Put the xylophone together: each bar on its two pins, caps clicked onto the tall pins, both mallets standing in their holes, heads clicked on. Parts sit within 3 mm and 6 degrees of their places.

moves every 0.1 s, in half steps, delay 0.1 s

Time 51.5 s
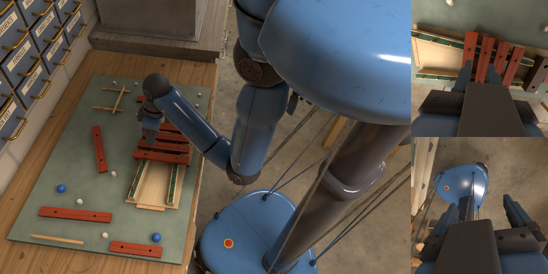C552 R602712452500600500583500556094e647660386 L466700399486599502512499599034e536675360

L441510409499500497500
L441512409497500497504
L442514411497498497500
L442514411497498497500
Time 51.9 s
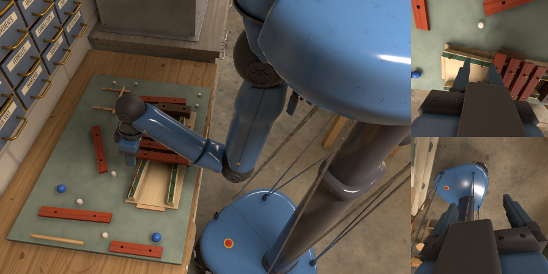C552 R602712452500600500583500556094e647660386 L453702380489599502511500599038e532675362

L441514409499500497500
L441514409500500496500
L441514409498498495503
L442514411
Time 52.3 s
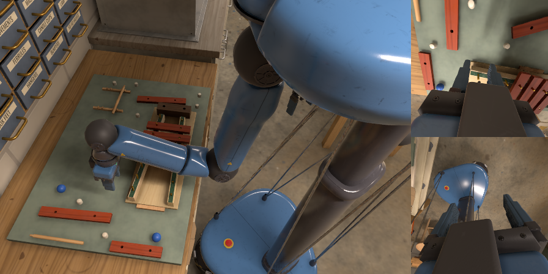C552 R602712452500600500583500556094e647660386 L440705360493600502510499599041e522675362

L445514414499500497500
L455512429499500497500
L468508451
L482504474498500499500
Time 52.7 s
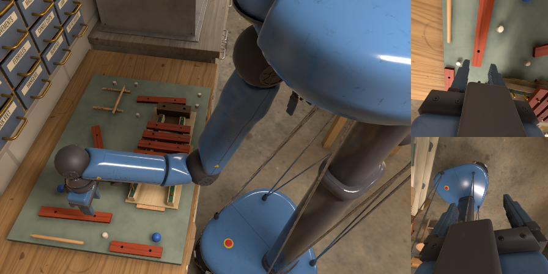C552 R602711452500600500583500556094e647660386 L430708343495600501510499599041e509672357

hold
hold
L500500500
hold
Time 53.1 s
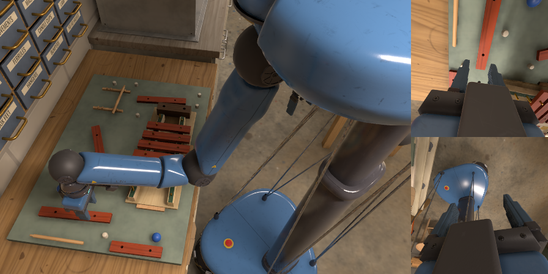C552 R602712452500600500583500556094e647660386 L428708341495600501510500599041e506671356

B502498500
B509491500
B519482501
B528473502
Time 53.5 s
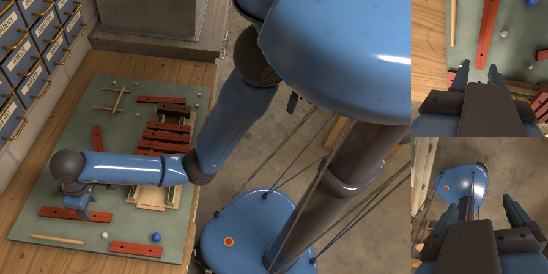C552 R602711454500600501583499556094e647660388 L429709343495600501510499599041e507671358

B534468502
B536465501
B535465501
B532469501
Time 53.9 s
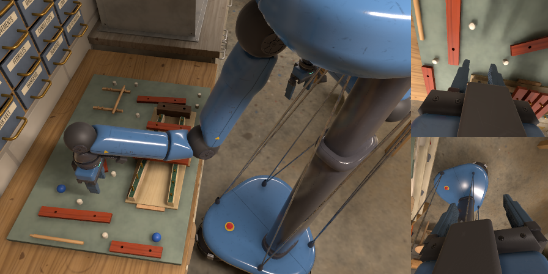C552 R604712477500600500583500556094e649660407 L431708365495600500510500600041e509671377

B526476501
B517484501
B507493501
hold
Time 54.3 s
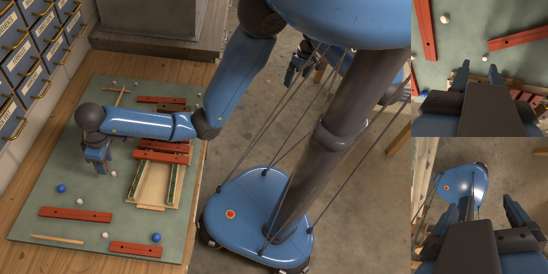C552 R605712491500600500582500557094e651660424 L433708378495600500509500600041e511671393

hold
hold
hold
hold
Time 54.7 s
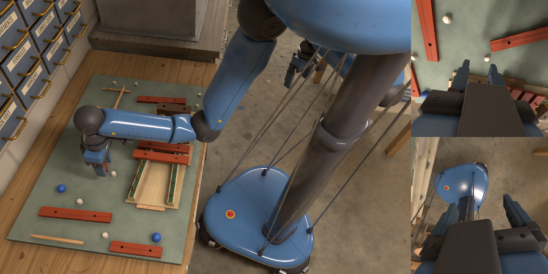C552 R605711489500600501582499557094e651660424 L432709376495600501509500600041e511671393

B500500500
R500492500e500492500 L500492500e500492500
R500476496e500478500 L500478496e500478500
R500464496e500464500 L500466496e500464500
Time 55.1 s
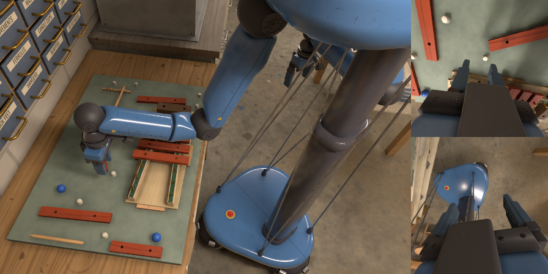C552 R605710490500600500582500557094e651659424 L432707377495600500509500600041e511671393

R500466500e500464500 L500466500e500464500
R501478503e498474499 L501476503e502474501
hold
hold
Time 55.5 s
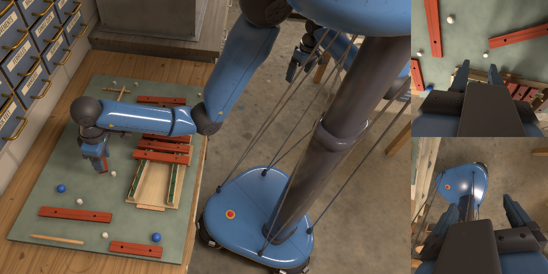C552 R605704489500600500582500557094e651652424 L432701377495600501509500600041e511664393

hold
hold
hold
L492504488
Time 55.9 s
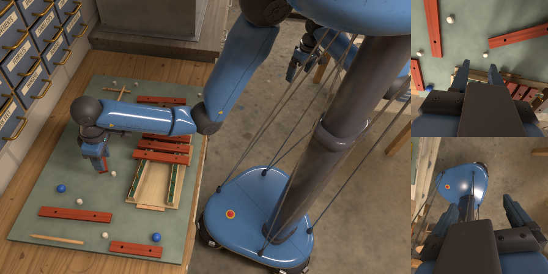C552 R605704489500600500582500557094e651652424 L432701377495600501509500600041e511664393

L483514472
L468526449499500497500
L456538430500500496503
L448544418500498496500
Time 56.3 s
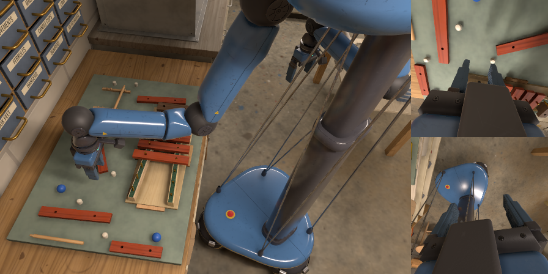C552 R605704490500600500582500557094e651652424 L426707367497600500509500600041e503661389

L447546415
L448544418499500497500
L453540426499500497500
L466534448
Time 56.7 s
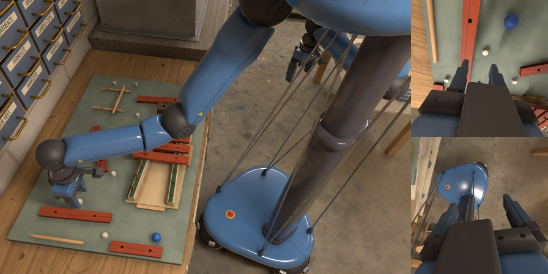C552 R605704489500600500582500557094e651652424 L416716351500600501509499600044e492654381

L482526469
L492514488
L499504497
hold
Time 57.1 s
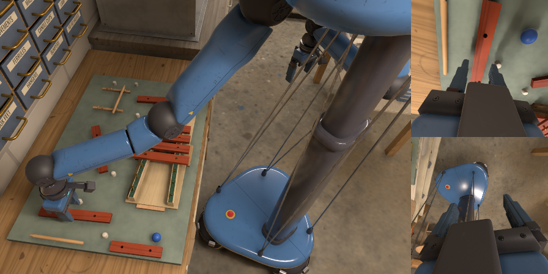C552 R605704489500600500582500557094e651652424 L412720345500600500508500600044e485647376

hold
L500506500
L502516501501500498500
L502524501
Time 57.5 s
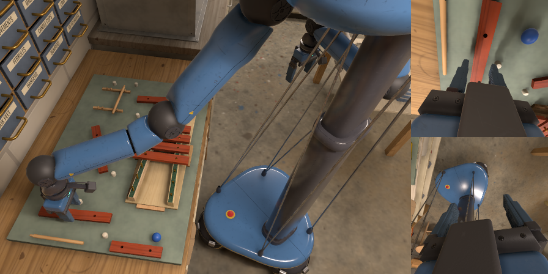C552 R605704490500600500582500557094e651652424 L412722345500600500508500600044e485648376

L502528501
L501524503
L500516500
L500506500
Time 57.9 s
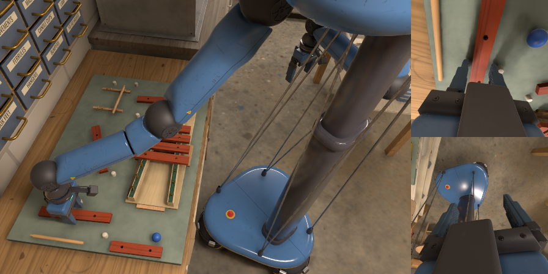C552 R605704490500600500582500557094e651652424 L413727345501600500508500600044e483646375

hold
L500500500498500499460
L500500500498500499460
L500498500500500500460
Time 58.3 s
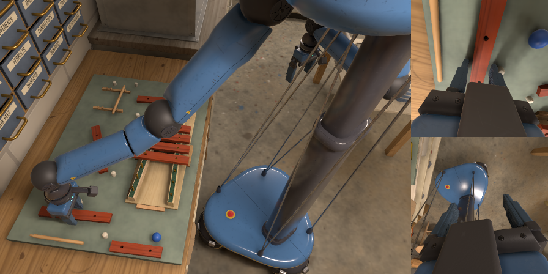C552 R605704489500600500582500557094e651652424 L413728345501600500508500600044e483646375

L500500500500500500460
L500500500
hold
L500496500
L502484501
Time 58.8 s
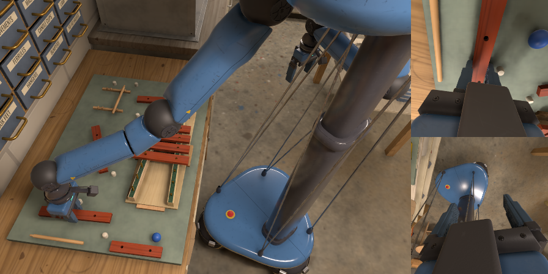C552 R605704490500600500582500557094e651652424 L413728345501600500508500600029e483646375

L507468503
L533452509
L558442516
L581450523500502500500
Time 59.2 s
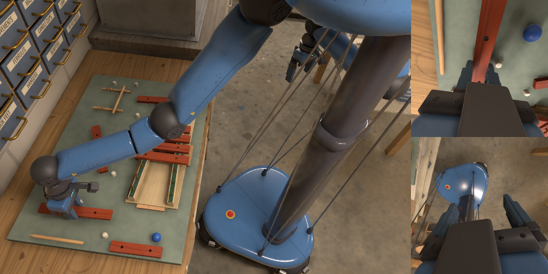C552 R605704489500600500582500557094e651652424 L415721346501600500508500600029e488650377

L597462527
L604474530501502498500
L606482530
L608488531501502498500
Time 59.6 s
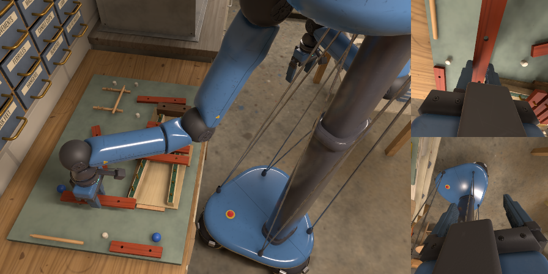C552 R605704490500600500582500557094e651652424 L435712351500600499510501600029e507662385

L608488531
L605488528501502498500
L601488528
L579498522500502500500
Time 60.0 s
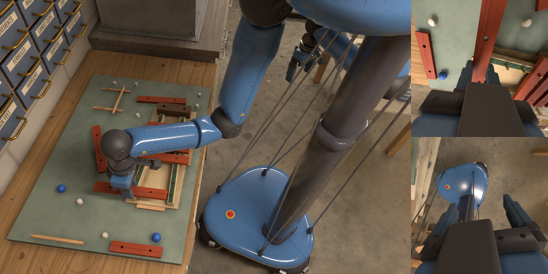C552 R605704490500600500582500557094e651652424 L458709358500600500511500599029e528667394

L548508514
L521510506
L506508500
hold
